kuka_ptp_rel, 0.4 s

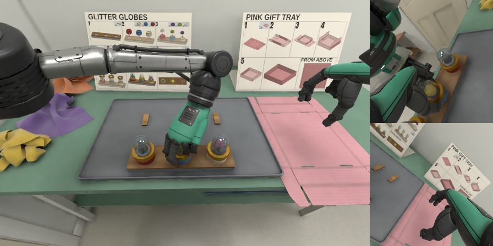R joints 145 93 -116 132 -103 74 -142, 453 -311 172, 0 0 -100, 100 5 0, 69, tips 15 5 124, 24 89 125, 6 89 126, -10 40 66, -22 40 59. L joints 109 9 -102 83 122 -109 -139, 407 9 69, -1 0 -100, 83 -55 0, 50, tips 15 -14 124, 23 -79 125, 6 -78 125, -10 -42 56, -22 -42 51. Torso joints 175. Base. Head 0 35. Camera 179 -1 417, 68 0 -74, 0 -100 0

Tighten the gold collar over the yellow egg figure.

R: PTP_REL {A1 -0.01, A2 -0.06, A3 -0.02, A4 -0.04, A5 0.00, A6 -0.03, A7 0.01}
R: GRIP(69.2)
L: PTP_REL {A1 -0.03, A2 -0.01, A3 0.01, A4 -0.06, A5 -0.02, A6 -0.02, A7 -0.04}
L: GRIP(40.2)
L: SET_thumb({thumb_x -0.6, thumb_y 14.6, thumb_z 2.7})
L: SET_index({index_x 0.4, index_y -7.2, index_z 0.9})
L: SET_middle({middle_x -0.2, middle_y -8.7, middle_z 2.1})
L: SET_ring({ring_x -0.9, ring_y -1.6, ring_z -0.1})
L: SET_little({little_x -0.6, little_y -0.8, little_z -1.8})
